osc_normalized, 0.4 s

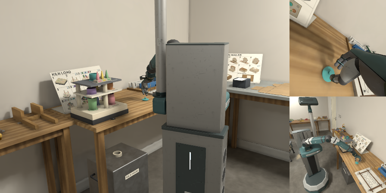R 553 581 855, 0 0 -100, 66 75 0, 29, tips 15 25 124, 22 69 125, 4 69 125. Base. Camera -1115 -292 1326, 86 45 -25, 46 -89 -3

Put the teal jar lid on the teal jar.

[0.002, -0.003, -0.145, 0.000, 0.000, 0.000, 0.40, 0.000, 0.000, 0.000, 0.000, 0.000, 0.000, 0.000, 0.000, 0.000, 0.000, 0.000, 0.000]
